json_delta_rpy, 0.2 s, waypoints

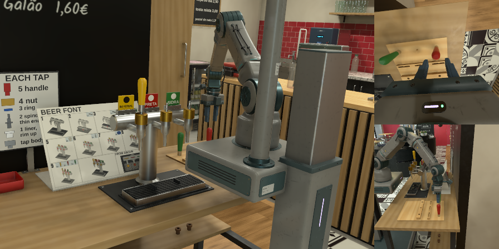R 572 -273 161, 0 1 -100, -2 -100 -1, 42. Base. Camera -740 994 581, 74 -63 -24, -64 -77 6

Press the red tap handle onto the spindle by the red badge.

{"arm": {"position": {"x": 0.7, "y": -1.7, "z": -6.0}, "rotation": {"roll": -0.2, "pitch": -0.3, "yaw": 0.0}}}
